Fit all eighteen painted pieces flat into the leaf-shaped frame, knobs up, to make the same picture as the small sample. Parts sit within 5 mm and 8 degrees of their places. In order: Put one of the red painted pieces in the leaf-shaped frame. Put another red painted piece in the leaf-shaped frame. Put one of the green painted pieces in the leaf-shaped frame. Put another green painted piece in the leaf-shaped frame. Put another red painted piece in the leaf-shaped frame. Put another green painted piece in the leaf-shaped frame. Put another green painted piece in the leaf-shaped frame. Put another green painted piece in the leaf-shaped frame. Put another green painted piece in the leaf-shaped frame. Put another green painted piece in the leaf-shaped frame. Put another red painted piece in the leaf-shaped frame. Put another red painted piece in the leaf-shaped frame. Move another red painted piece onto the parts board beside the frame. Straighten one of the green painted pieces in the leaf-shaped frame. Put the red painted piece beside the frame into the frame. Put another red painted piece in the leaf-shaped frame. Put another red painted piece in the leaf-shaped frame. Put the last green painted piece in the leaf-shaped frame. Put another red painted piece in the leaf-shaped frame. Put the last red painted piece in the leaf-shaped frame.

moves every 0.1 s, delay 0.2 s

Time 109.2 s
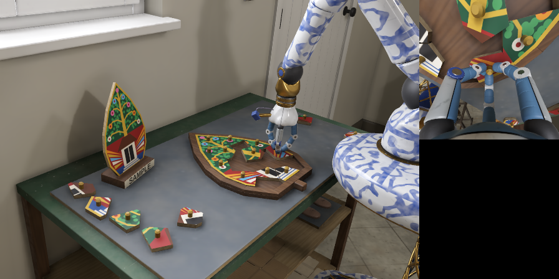C528 R566656536500600500533500595014t500485647i514508647m488507647e590523506

R500497500t500495500i505503500m495503500
R500492500
R500484500i503502500
R501476501i501500500
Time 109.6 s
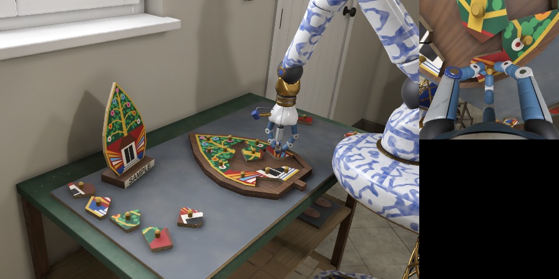C528 R566655536500600500533500595021t500481647i517510646m485509647e591523505

R506477504
R514487508
R526495516t500501499i499499499m502499499
R539498523t500505498i494497497m506496497
